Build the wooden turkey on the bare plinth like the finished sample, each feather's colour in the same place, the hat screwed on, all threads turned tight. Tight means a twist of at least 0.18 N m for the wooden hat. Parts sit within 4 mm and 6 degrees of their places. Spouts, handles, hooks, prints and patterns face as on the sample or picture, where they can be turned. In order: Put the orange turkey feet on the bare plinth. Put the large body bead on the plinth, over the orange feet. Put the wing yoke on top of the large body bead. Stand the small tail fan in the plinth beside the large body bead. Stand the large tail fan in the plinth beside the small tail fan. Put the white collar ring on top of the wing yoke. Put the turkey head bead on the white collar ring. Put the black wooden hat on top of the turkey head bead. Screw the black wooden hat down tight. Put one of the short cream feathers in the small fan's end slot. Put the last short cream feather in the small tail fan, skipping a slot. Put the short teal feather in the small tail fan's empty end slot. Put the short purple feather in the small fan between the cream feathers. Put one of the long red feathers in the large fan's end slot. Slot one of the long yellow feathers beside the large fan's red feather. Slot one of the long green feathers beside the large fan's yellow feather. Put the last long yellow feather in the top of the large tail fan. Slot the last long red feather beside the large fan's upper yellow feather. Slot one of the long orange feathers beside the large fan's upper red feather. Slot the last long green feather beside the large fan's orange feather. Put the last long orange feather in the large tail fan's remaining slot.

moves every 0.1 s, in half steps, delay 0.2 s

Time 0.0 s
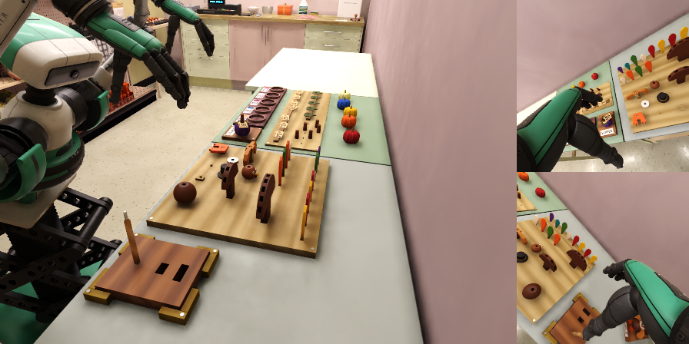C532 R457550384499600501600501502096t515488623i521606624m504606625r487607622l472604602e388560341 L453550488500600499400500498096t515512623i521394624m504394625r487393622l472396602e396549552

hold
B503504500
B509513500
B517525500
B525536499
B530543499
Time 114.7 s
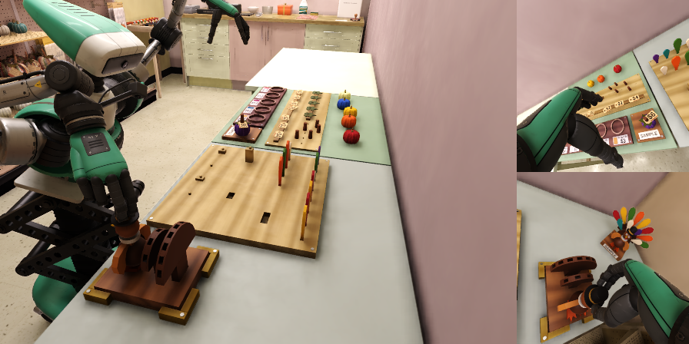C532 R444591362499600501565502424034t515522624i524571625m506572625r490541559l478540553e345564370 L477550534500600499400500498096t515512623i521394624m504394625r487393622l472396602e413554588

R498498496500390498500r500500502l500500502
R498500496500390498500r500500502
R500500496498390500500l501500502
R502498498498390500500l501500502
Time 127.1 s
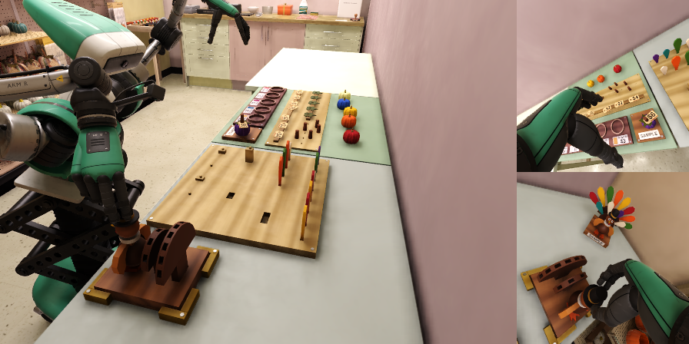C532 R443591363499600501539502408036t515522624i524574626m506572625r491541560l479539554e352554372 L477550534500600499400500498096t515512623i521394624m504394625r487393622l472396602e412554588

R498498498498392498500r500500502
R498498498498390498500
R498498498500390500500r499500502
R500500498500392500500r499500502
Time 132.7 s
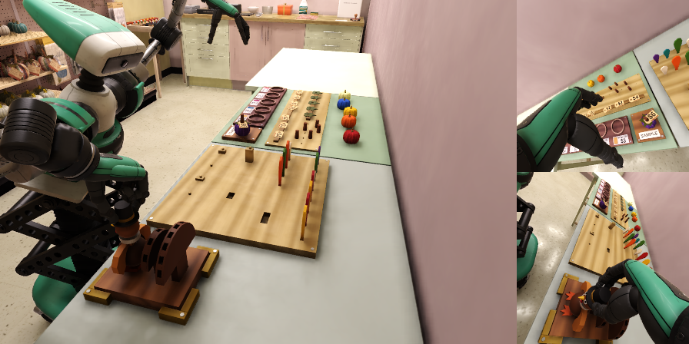C532 R444594362500600501549500587024t515526624i524565626m506567626r490540566l478539560e366586357 L477550535500600499400500498096t515512623i521394624m504394625r487393622l472396602e412554589

R498512496t502516496i499491498m500490497r500500497l501500497
R500514496i499492498r500500497
R500516496l501500498
Rr500500497l500500498
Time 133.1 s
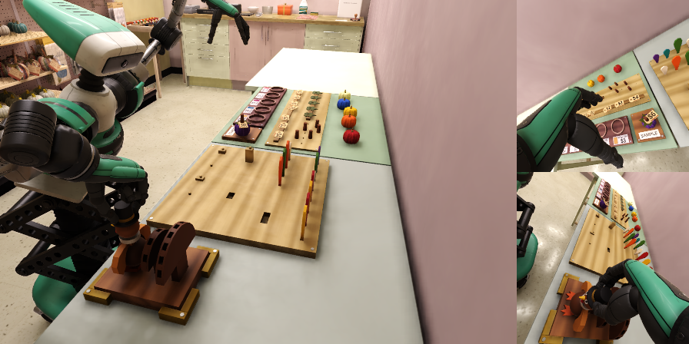C532 R444594362500600501549499587022t515528624i524563625m506566625r490540562l479540556e365586357 L477550535500600499400500498096t515512623i521394624m504394625r487393622l472396602e412554589

R498516496
Rr500501497l500500498
R498516496500502502500t502517495i499492497l500501498
R498516496500514502500t502518494i499491497m500490496r500501498
R498516496500530502500r500501498l500501498
R498516496500546502500t503519495r500501499
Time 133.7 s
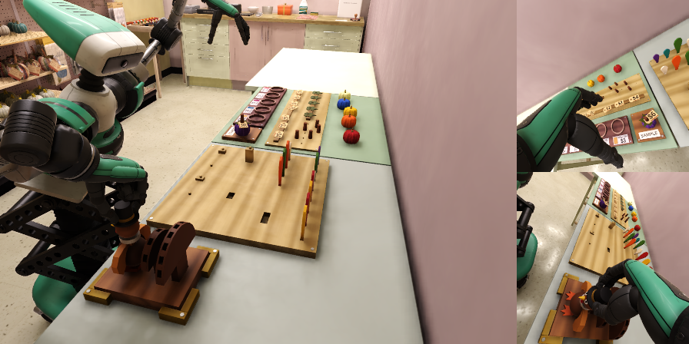C532 R444594362500600500549500587022t515527624i524563625m506566625r490540558l478540553e365586357 L477550535500600499400500498096t515512623i521394624m504394625r487393622l472396602e412554589

R498516496502558502500e445496516
R498516496502562502500m499489497r500502499l500501500
R498516496500562502500
R498516496500564502500
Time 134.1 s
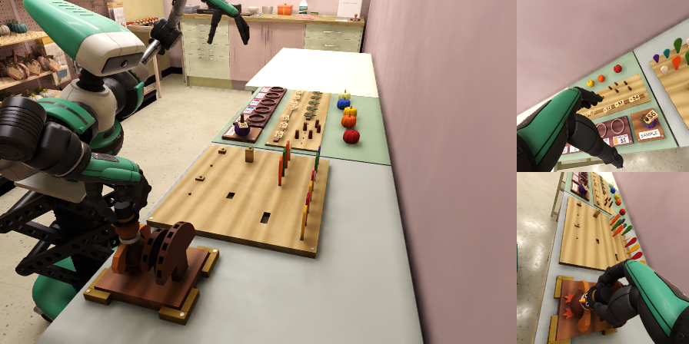C532 R443594362500600501572500569022t512528623i525562625m507566625r490541556l478541551e357585359 L477550535500600499400500498096t515512623i521394624m504394625r487393622l472396602e413554588

R498516496502564502500
R498516496502564502500
R498516496500564502500
R496516496500564502500
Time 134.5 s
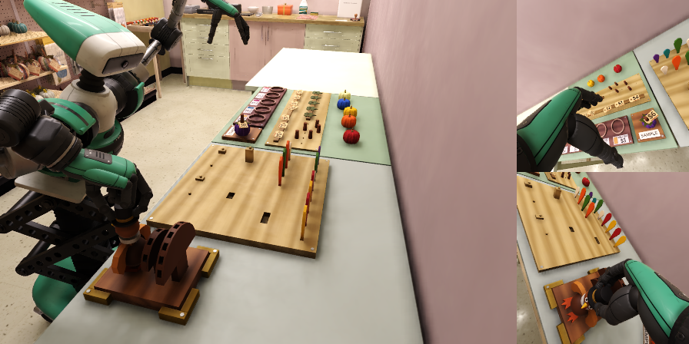C532 R443594363500600500595500532021t511528624i525563625m506567625r490543556l478542551e347582363 L477550535500600499400500498096t515512623i521394624m504394625r487393622l472396602e413554588

R496516494502564502500
R496516494502566502500
R496516494502564504500
R496516494502550504500
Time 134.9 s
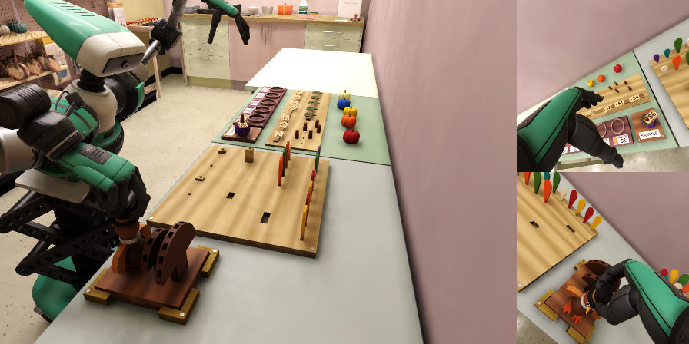C532 R444594363500600500599500488020t509529623i525563625m507567625r490543556l478542551e341575368 L477550535500600499400500498096t515512623i521394624m504394625r487393622l472396602e413554588

R496516494500534502500
R494516494500526502500
R494516494502526504500
R496516496502526504500e504486502
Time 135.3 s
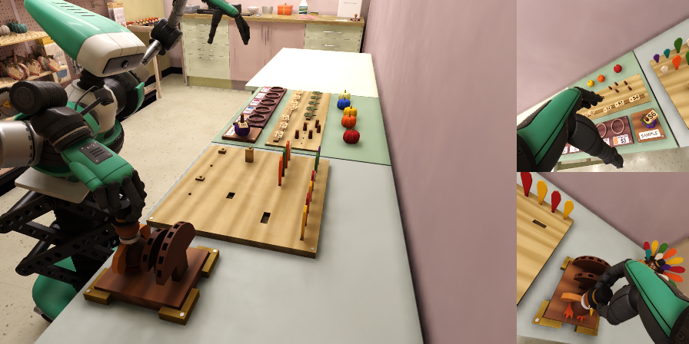C532 R444594363500600500590500456020t507530623i525562625m507567625r490543556l478542551e339569371 L477550535500600499400500498096t515512623i521394624m504394625r487393622l472396602e413554588

R496516496502524502500
R494516494502524502500
R494516494502524504500
R494516494502524504500e510494497
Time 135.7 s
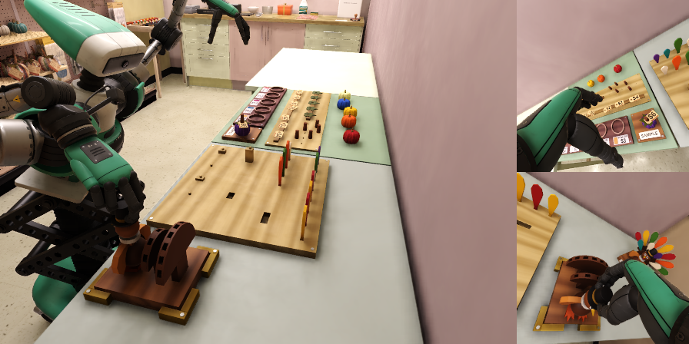C532 R444594363501600500582500443020t506530623i525562625m507567625r490543556l478542551e340566372 L477550535500600499400500498096t515512623i521394624m504394625r487393622l472396602e413554588

R494516496502524502500e513504489
R494516494502524502500e513502491
R493516493502526504500e512492497
R493516493502532504500
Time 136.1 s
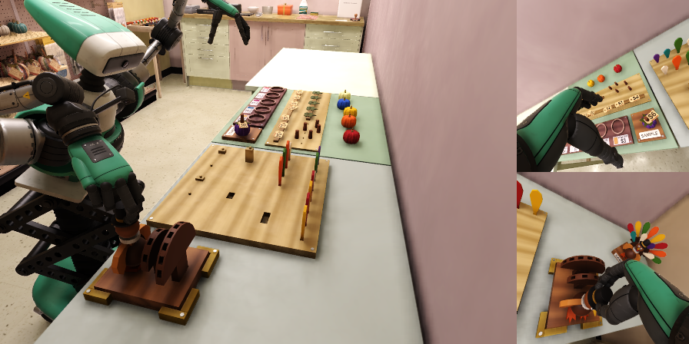C532 R444594363500600500573500431020t509529623i525561624m508567625r490543556l478542551e342565371 L477550535500600499400500498096t515512623i521394624m504394625r487393622l472396602e412554589

R493516491502536504500
R493516491502526502500
R493516493502514502500
hold
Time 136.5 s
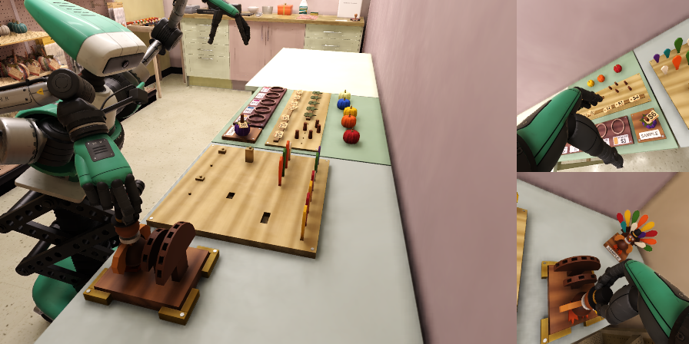C532 R445594363500600500559500419020t508529623i525560624m508567625r490543556l478542551e346562370 L477550535500600499400500498096t515512623i521394624m504394625r487393622l472396602e412554588

hold
R490508495502500502500t507514496i498496499m498490498
R490502499502496502500t503505499i499498500m499496500
R490500499t500499500i500500499m501500500
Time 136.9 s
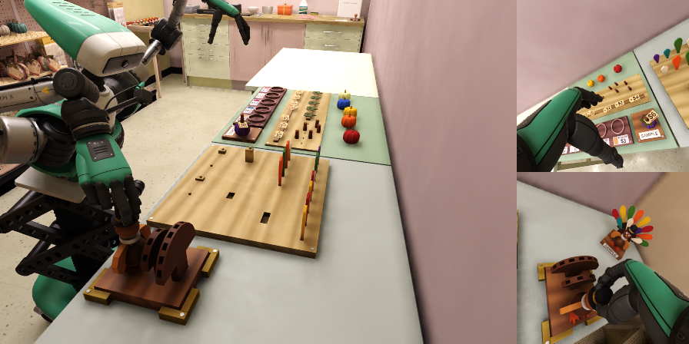C532 R445594363500600500555500417020t508529623i525560624m508567624r490543556l478542551e347561370 L477550535500600499400500498096t515512623i521394624m504394625r487393622l472396602e412554588

R490498497i500500499m501500500
R492498497502502502500t499499500i500500499m500501500
R494500498500494500500t499498500i499500500m499501500
R494500500500472500500t499495500i499502500m499503500
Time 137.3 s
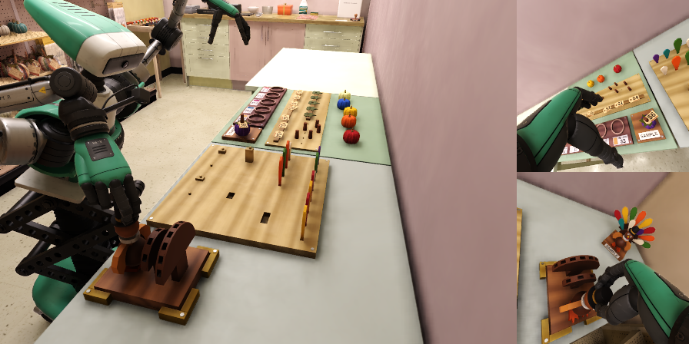C532 R444594363499600501558501418023t509527624i525562624m509569625r490543556l478542551e346562370 L477550534500600499400500499096t515512623i521394624m504394625r487393622l472396602e413554588

R492500501500446500500t503492500i500510500m499509500r500498504l501498502
R494500502500418500500t505493500i499511500m498509500r500499504l500499502
R496500500500398498500t505496501i498510500m498508500r500498507l501498505
R498500498500390498500t504499500i498504500m499504500
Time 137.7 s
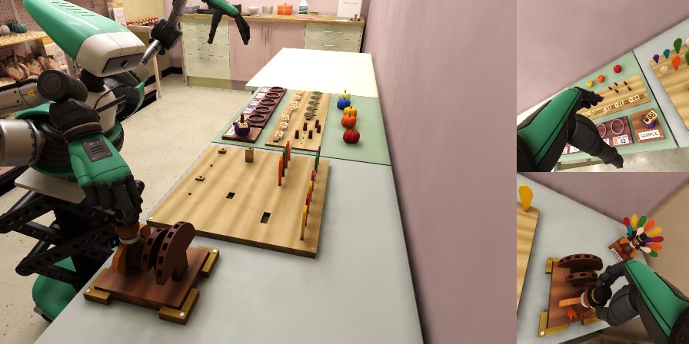C532 R443594363498600501573502432032t508523624i525568625m508573625r490542556l478541552e343566370 L477550534500600499400500499096t515512623i521394624m504394625r487393622l472396602e413554588

R500500498500388498500t502500500i499499500m500498500r500500504
R500500498500388498500m500495500r500500502l500500502
R500498498500388498500t501500500r500500502l500500502
R502498498500388498500i500499501
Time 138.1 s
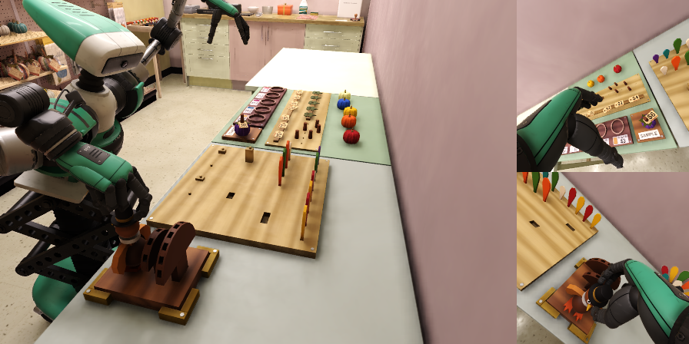C532 R443594363499600501600501502044t514519624i524576625m506580625r490541563l479539556e343580365 L477550534500600499400500498096t515512623i521394624m504394625r487393622l472396602e412554588

R504500498500390500500t501501501i500499501m500498501r500499502l500500502
R504502500500406500500t500507500i500493500m500493500
R502502502498428500500t500511500i500488500m500488500
R500502498498460500500t500512500i500487500m500488500
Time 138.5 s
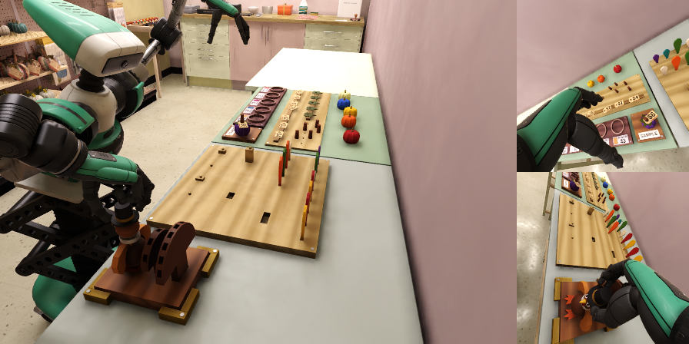C532 R443593362499600501567500574040t515519624i524574626m506575625r490540565l479539558e360585358 L477550534500600499400500498096t515512623i521394624m504394625r487393622l472396602e412554588

R498502494t500501500i500501500m500501500
R498504494500498502500t500504498i500502499m500500498r500501498l501500499
Rt500511496i499497497m500496496r500500497l501500497
R500506498t501512496
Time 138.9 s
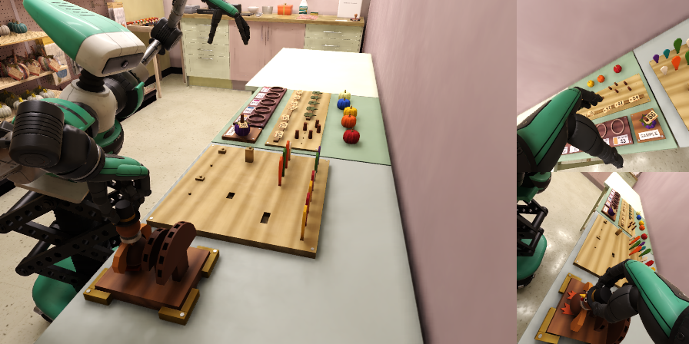C532 R444594362500600501538499593024t516527625i524565626m506567626r490540566l478539559e369587356 L477550534500600499400500498096t515512623i521394624m504394625r487393622l472396602e412554588

R500508500t501513496i499494498m500494498r500500497
R500510500t501513496i499494499m500493498r500500497l500500498
R500512500500502500500l500500498
R500514498500512500500t501515496i499492499m500491498r500500497l500501498
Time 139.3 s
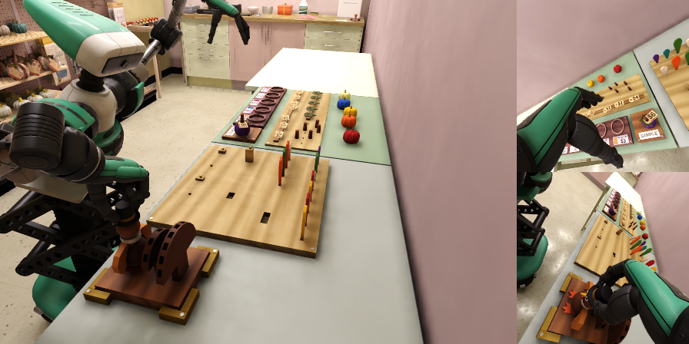C532 R443594362499600501538500593023t516529623i524566624m506568624r491540563l479539557e369587356 L477550534500600499400500498096t515512623i521394624m504394625r487393622l472396602e412554588

R500514498500524500500l500501498
R500514498500534502500r499500497l500501498
R500514496500542502500t504516495m500490497r499501497l500501498e457500509
R500514496500548502500
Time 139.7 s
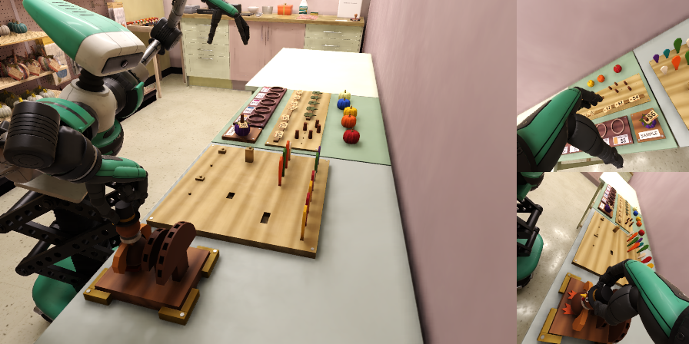C532 R443594362500600501545499589022t514529623i524564625m506567625r491540560l479540554e366586356 L477550535500600499400500498096t515512623i521394624m504394625r487393622l472396602e412554588

R502514496500550502500t507517496l500501498
R502514494500548502500
R502514494500548502500t510516496i499497499r500502499
R502514494498550502500
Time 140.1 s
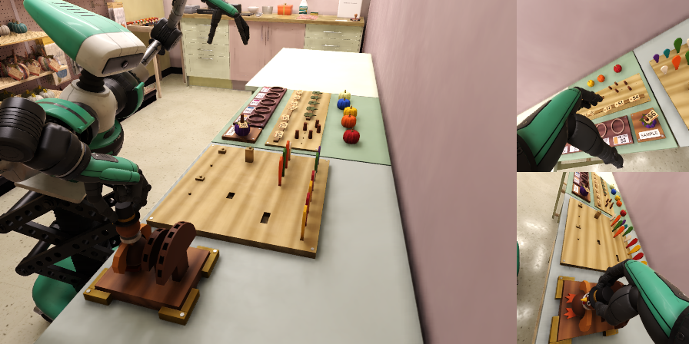C532 R443594363500600501570499571020t510530623i523562624m507568624r490541557l478541552e358586358 L477550535500600499400500498096t515512623i521394624m504394625r487393622l472396602e413555588

R502514494498552502500t511517495
R503514492500552502500
R503514490502550502500
R503514490500550502500
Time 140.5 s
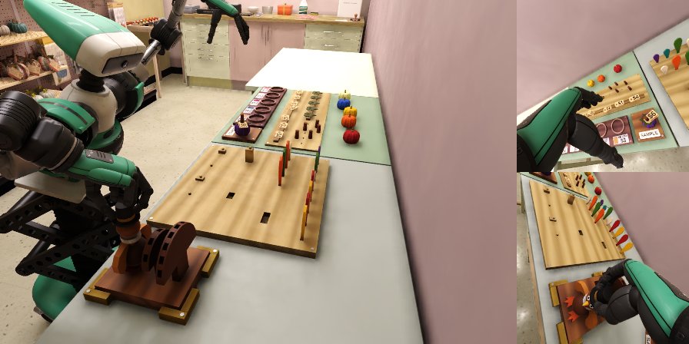C532 R443594363500600500590500544021t512529624i523561624m508569624r490542556l478542551e350583361 L477550535500600499400500498096t515512623i521394624m504394625r487393622l472396602e413554588

R503514488500550502500t511518494i500499500m497488497
R503514486500544502500t505517495i499497499m497489498
R503514488500536504500
R501516486500522504500
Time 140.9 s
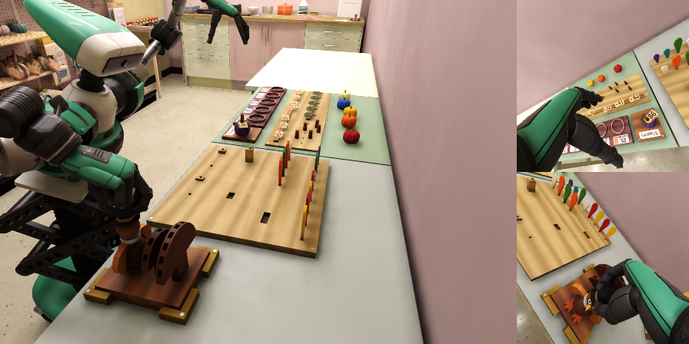C532 R443594364500600501599500513022t512528624i523560624m509569624r490542556l478542551e343580365 L477550535500600499400500498096t515512623i521394624m504394625r487393622l472396602e413554588

R501516486t501518495i500498500m498488498
hold
hold
R499514490500496502500
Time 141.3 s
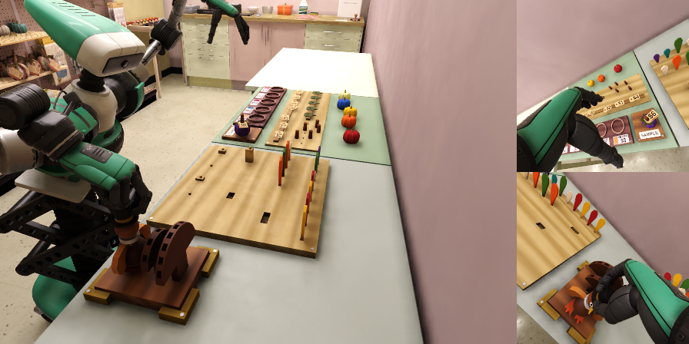C532 R444594364500600501600500498018t515529624i522557623m508568624r490542556l478542551e342578366 L477550535500600499400500498096t515512623i521394624m504394625r487393622l472396602e413554588

R498510494500486502500
R498506498500478502500
R498502502500476502500t500514495m498491498
R498500502500480500500t499504499m500497500
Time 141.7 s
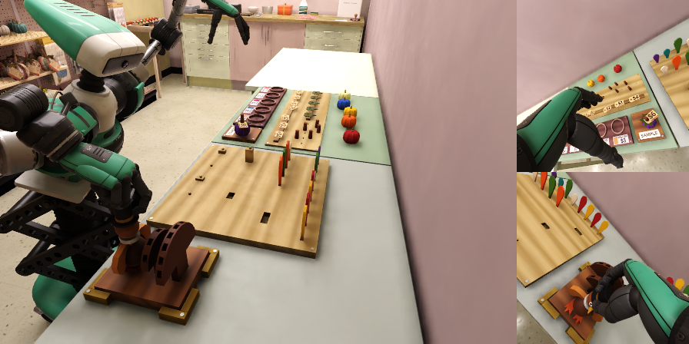C532 R443594364500600500600500506018t517530624i523557623m508568624r490542556l478542551e342579366 L477550535500600499400500498096t515512623i521394624m504394625r487393622l472396602e413555588

R498498500500486500500t498499500i500501500m501500500
R498498498500490500500t498494501i500502500m501502499
R498494498500494500500t499494501i500503500m501502499
R498482500500496500500t500495500i500503500m500502499
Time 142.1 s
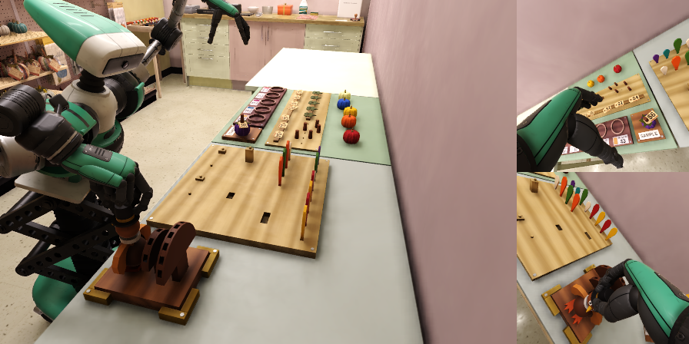C532 R443594365500600500598500519017t517532624i523558623m508569625r490542556l478542551e344580364 L477550534500600499400500498096t515512623i521394624m504394625r487393622l472396602e413554588

R500468502t500492500i500508501m500506500r500499501l500499501
R506460506t499490500i501514502m499510501r500497503
R515456515500502500500t499504500i501502502m498498501r500498510l501497509
R535468537496506500500t499506500i501498501m498489501l501498508e546496482
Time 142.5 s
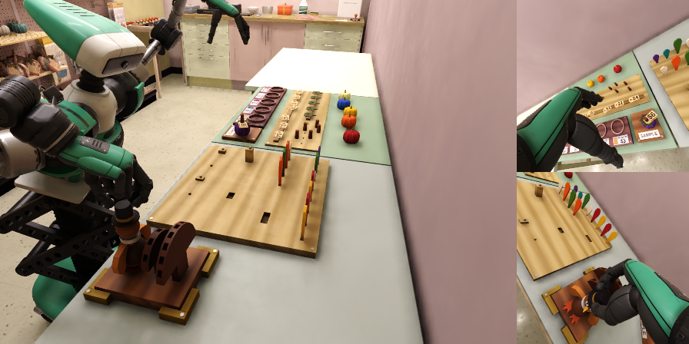C532 R443589365500600500598500522030t516524624i523564624m508574624r490542557l478541551e346580363 L477550534500600499400500498096t515512623i521394624m504394625r487393622l472396602e413554588

R557484561492508497500m499488500
R570496578492510497500t500505500i500496500m500495500
R568502584492510495500t500499500i500499500
R554504573492508495500t500505499i500496499m500498499r500500499l500500499
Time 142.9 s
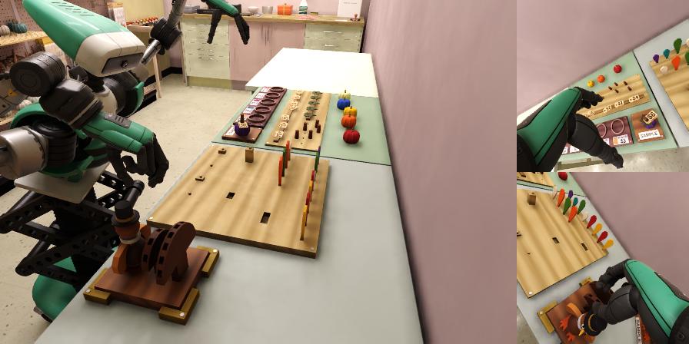C532 R452583374501600497598500518023t515528624i524565626m506566625r490540566l479539559e356579360 L477550534500600499400500498096t515512623i521394624m504394625r487393622l472396602e412554588

R539506559494506498500t500501500i500499500m500498500r500500499l501500500
R530506551496506498500t500504499i500497499m500498499
R532508553496506498500t501510497i499495498m500495498r500500498l500501498e632582501
R543508568494508498500t500500501i500501500m500498500r500500501l500500501e665586523
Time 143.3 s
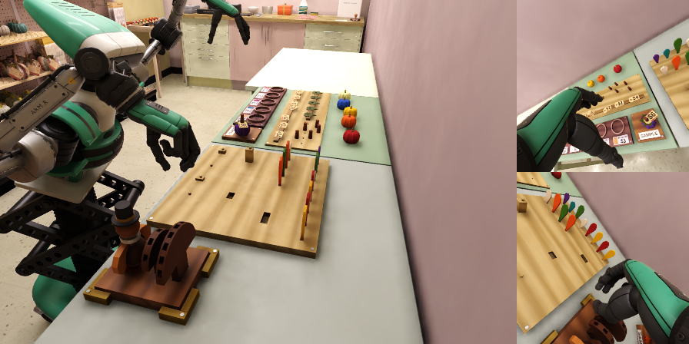C532 R463585389502600492599499512018t515531624i524562625m506565625r490540566l479539559e374582356 L477550534500600499400500498096t515512623i521394624m504394625r487393622l472396602e413554588

R553510587492510497500t500503500i500499500m500499500r500501500l499500500e653552540
R558508599490510495500t501507498i499497499m500497499r500501498l500500498e621506546
R560508601490510495500t500497501i500502501m500501501r500500501l500500501e595478546
R560510597490510495500r500499501l501500501e582464549
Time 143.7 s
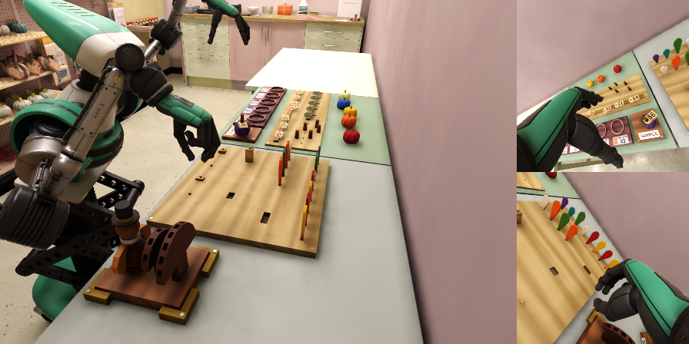C532 R473587404503599488600497506012t515535624i524560625m506562624r490541565l478539559e403597360 L477550534500600499400500498096t515512623i521394624m504394625r487393622l472396602e413554588

R563512595490510495500e574458552
R567514594492508497500e568456556
R569512594492508497500e561450561
R567512592492510495500e562458573
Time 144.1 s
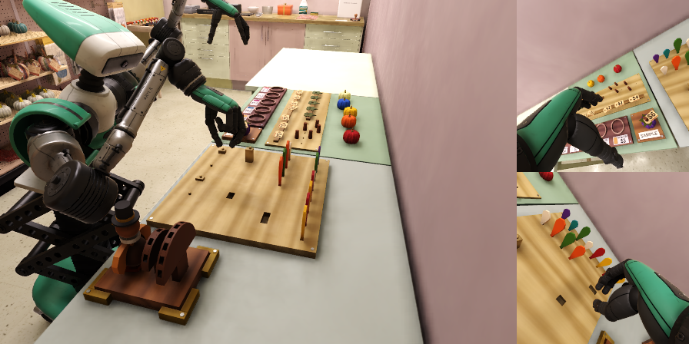C532 R486589425505598480600495499016t515532625i523562626m506563625r490540566l479539559e422590371 L477550534500600499400500498096t515512623i521394624m504394625r487393622l472396602e413554588

R567510590492510495500e558464579
R571512590494508496500e553466587
R573514588494508496500e549472594
R571522586494510496500
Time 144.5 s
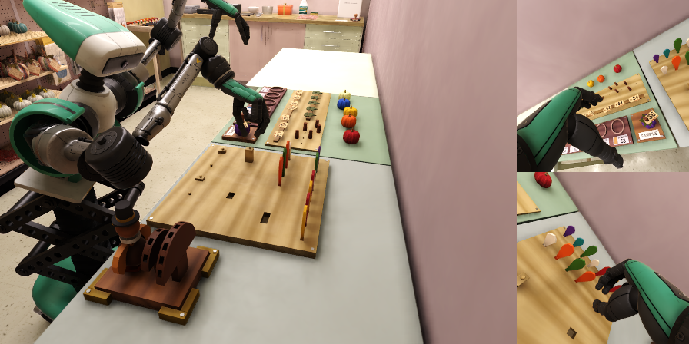C532 R500591444505596474599493492017t515531625i523563626m506563625r490540566l479539559e436581387 L477550534500600499400500498096t515512623i521394624m504394625r487393622l472396602e413554588

R570532582492510495500
R570546578492508495500
R568554572494508496500
R559556561496508498500
